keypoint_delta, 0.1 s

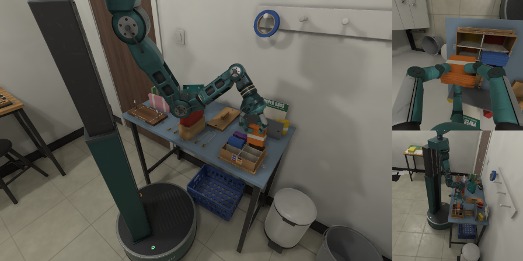R 245 488 639, 26 96 -11, -42 22 88, 36, tips 0 -25 151, 20 12 150, -26 15 152. Base. Camera 680, -1 61 79, 100 2 0

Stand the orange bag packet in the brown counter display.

R509526498473511514488500490t500505498i492496497m514492495 B500500500
